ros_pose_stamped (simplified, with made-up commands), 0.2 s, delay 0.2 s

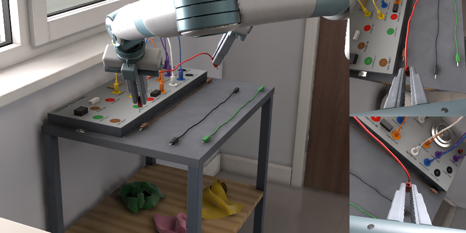R 537 -128 907, 46 -8 -89, 42 -86 29, 11. L 579 294 906, 16 -52 -84, -97 -25 -3, 11. Base. Camera -82 1503 1394, 39 -84 -36, -90 -43 1
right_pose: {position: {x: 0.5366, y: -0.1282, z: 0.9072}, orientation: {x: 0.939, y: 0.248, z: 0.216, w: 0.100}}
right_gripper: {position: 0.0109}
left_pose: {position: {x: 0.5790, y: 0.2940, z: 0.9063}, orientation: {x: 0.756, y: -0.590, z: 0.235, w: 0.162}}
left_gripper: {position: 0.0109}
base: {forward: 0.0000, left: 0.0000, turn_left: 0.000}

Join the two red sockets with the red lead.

right_pose: {position: {x: 0.5715, y: -0.0684, z: 0.9061}, orientation: {x: 0.937, y: 0.124, z: 0.322, w: 0.049}}
right_gripper: {position: 0.0000}
left_pose: {position: {x: 0.6396, y: 0.2109, z: 0.8970}, orientation: {x: 0.741, y: -0.548, z: 0.315, w: 0.228}}
left_gripper: {position: 0.0000}
base: {forward: -0.0001, left: 0.0002, turn_left: 0.000}
